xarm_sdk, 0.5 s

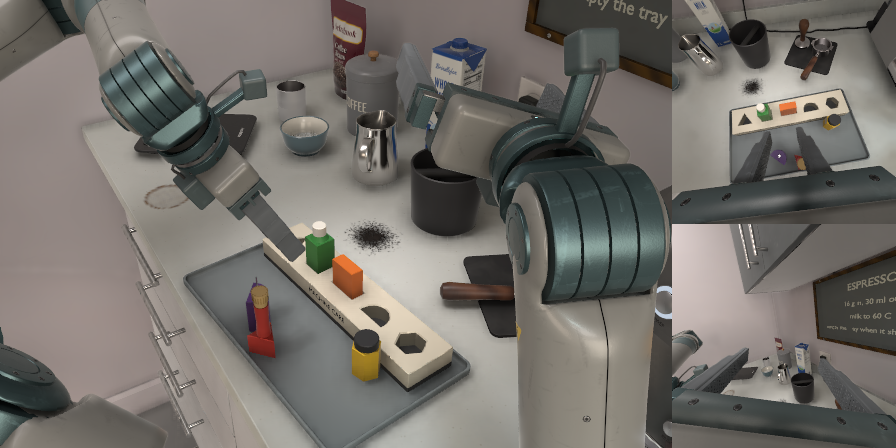R 527 -365 387, 76 65 -7, 61 -74 -29, 128. L 474 -151 148, 47 -16 -87, -31 -95 0, 46. Camera 17 -610 619, 63 52 -58, 62 -78 -1
right.set_servo_cartesian([526.8, -365.4, 386.9, -103.4, -72.4, -36.6])
right.set_gripper_position(850)
left.set_servo_cartesian([473.7, -151.4, 147.6, 179.9, -29.5, -18.2])
left.set_gripper_position(303)

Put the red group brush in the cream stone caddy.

right.set_servo_cartesian([526.8, -365.4, 386.9, -103.5, -72.5, -36.5])
left.set_servo_cartesian([419.2, -162.4, 132.8, 179.9, -29.4, -20.2])
